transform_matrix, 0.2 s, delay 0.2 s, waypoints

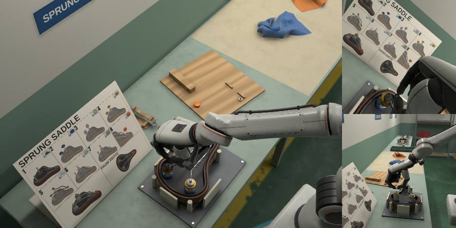R 524 231 136, 5 1 -100, 99 14 5, 0, tips 24 51 155, 26 81 158, 9 62 95, -14 59 85, -30 57 77. Base. Camera 10 748 1256, 44 -45 -77, -72 -70 -1
matrix: -0.141 0.989 0.052 0.524 0.990 0.141 0.007 0.231 -0.001 0.053 -0.999 0.136; gripper: 0.000; thumb: 0.024 0.051 0.155; index: 0.026 0.081 0.158; middle: 0.009 0.062 0.095; ring: -0.014 0.059 0.085; little: -0.030 0.057 0.077
base: 0.000 0.000 0.000

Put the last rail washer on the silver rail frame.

matrix: -0.141 0.989 0.052 0.523 0.990 0.141 0.006 0.238 -0.001 0.052 -0.999 0.136; thumb: 0.025 0.054 0.153; index: 0.026 0.077 0.156; middle: 0.009 0.062 0.094; ring: -0.015 0.059 0.084; little: -0.030 0.057 0.078
